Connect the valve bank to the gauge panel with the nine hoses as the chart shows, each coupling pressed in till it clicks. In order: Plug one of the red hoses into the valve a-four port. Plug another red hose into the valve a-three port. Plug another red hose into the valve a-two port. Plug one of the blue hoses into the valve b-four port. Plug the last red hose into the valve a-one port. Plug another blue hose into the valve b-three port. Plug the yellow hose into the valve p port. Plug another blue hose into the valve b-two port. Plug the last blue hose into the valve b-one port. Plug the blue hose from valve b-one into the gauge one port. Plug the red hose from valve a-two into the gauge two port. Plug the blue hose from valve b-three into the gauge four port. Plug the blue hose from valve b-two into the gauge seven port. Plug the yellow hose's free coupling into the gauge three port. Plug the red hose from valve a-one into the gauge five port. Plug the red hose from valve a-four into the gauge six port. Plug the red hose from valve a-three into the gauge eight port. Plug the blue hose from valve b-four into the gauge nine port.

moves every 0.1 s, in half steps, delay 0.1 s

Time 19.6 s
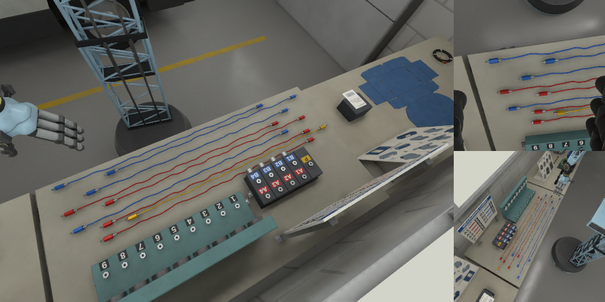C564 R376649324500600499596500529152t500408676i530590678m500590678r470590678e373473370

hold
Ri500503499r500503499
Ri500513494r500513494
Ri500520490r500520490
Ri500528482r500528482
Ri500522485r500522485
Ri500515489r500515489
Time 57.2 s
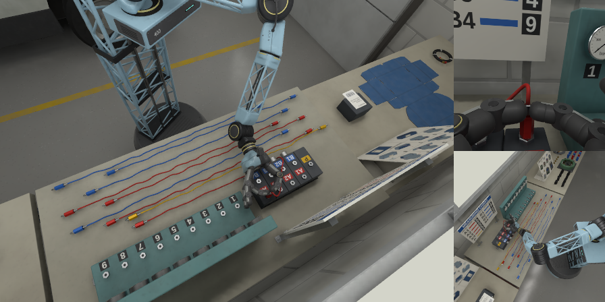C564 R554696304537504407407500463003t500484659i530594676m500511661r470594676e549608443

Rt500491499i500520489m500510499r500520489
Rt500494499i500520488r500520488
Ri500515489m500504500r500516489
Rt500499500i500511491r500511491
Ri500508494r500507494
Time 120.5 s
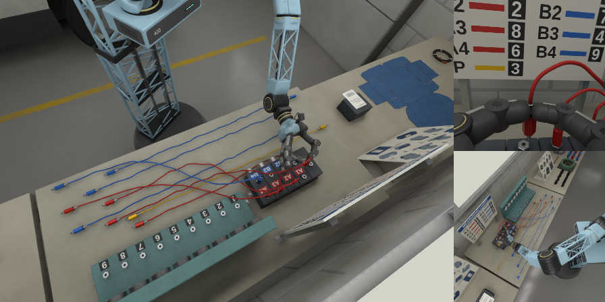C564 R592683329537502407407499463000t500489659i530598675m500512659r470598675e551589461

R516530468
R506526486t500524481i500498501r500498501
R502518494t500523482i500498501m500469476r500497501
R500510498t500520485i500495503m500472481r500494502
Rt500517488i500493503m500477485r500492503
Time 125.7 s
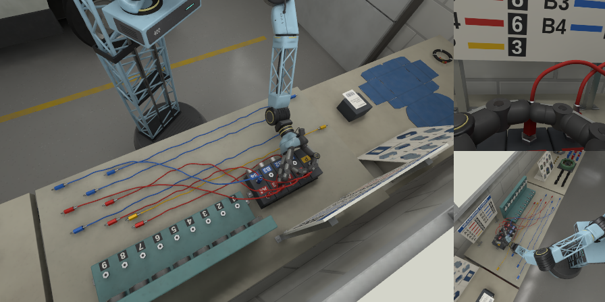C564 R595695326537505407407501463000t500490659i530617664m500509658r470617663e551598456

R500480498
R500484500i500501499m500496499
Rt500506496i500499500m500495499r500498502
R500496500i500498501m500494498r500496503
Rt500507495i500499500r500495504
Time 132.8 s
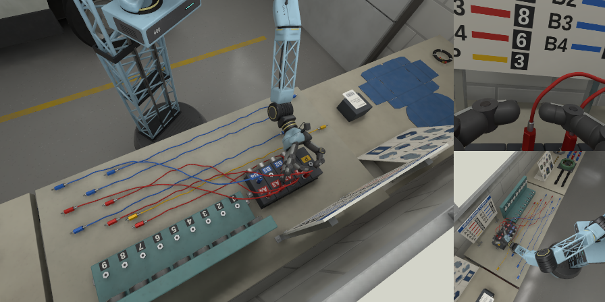C564 R596688326536504407407493463021t500477658i530624657m500521660r470621661e551594459

hold
R498502498i500502498
R496510496502500496500i500502498r500504496
R494520492504500494500
R494526492506500492500e498508478
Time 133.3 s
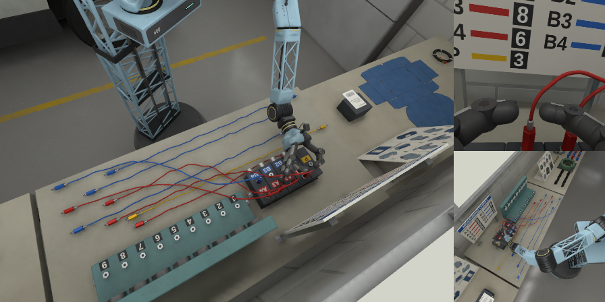C564 R595690326537504407407496463022t500476658i530623659m500521660r470622660e551595457

R494526494506500494500r500504496
R496522496i500503497
R500516500
hold
R500502500r500505495
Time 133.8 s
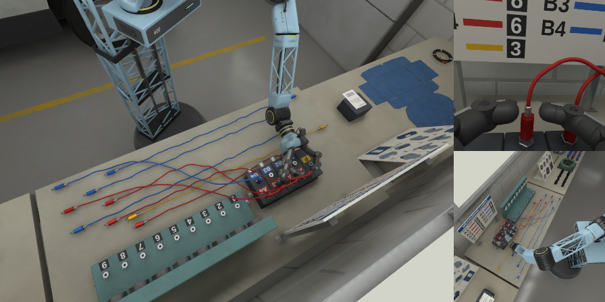C564 R595694325537506407407499463022t500476658i530622659m500521660r470622660e551597455

Rr500506494
Rr500507493
Ri500502498r500503497
Rt500504500m500496500
R500502500t500505500m500495500
Rt500505500i500503497m500495500
Rt500504500m500495500r500503497
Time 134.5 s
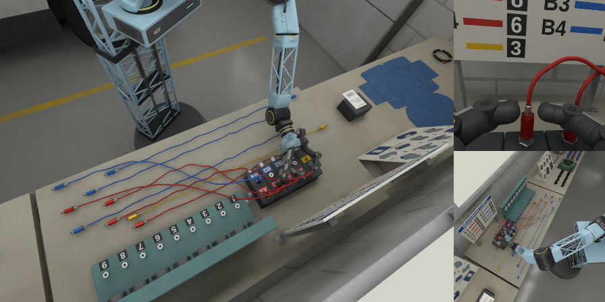C564 R595695325537506407407499463015t500479658i530621660m500518660r470622660e551597455

Rt500503500m500495500
Rt500503500m500495500
Rt500504500m500495500
Rt500504500m500495500
Rt500504500m500495500
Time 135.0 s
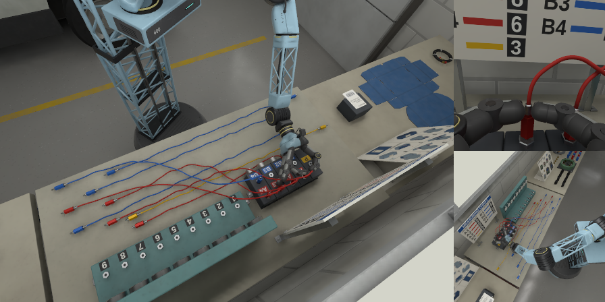C564 R595695325537506407407499463004t500484658i530621660m500511660r470621660e551597455

Rt500505500m500499500
Rt500500499m500499499
Rt500503497i500502498m500493496r500502498
Ri500501499r500501499
Rt500504498i500501499m500492496
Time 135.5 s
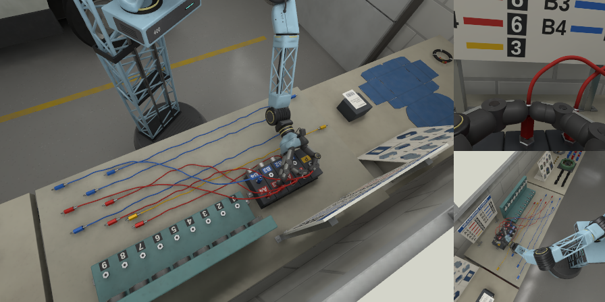C564 R594695325537506407407499463000t500486658i530620661m500509660r470620661e551597455

Ri500501499m500492496r500500499
Rt500505497i500500499m500491495r500499500
hold
Rt500506497i500501499m500490495
Rm500489494r500503498
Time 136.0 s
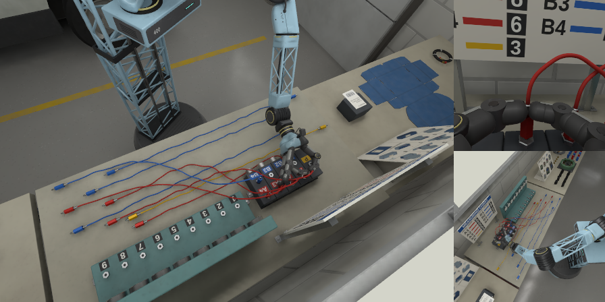C564 R594695325536506407407499464000t500486658i530615665m500509661r470616665e551597455

hold
R500506500t500507496i500503497m500488493r500502498
R498514500t500508495m500487492
R498520502
R498526502t500509495i500504497m500485491r500502499
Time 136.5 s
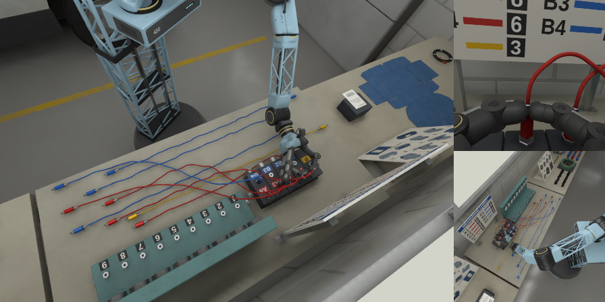C564 R594695325536505407407499463000t500486658i530613667m500509661r470615665e551598455

R498526500
Rt500510494i500504497m500484490r500502498
hold
Ri500500499m500482489r500499501
Rt500511493i500499500m500482488r500495503
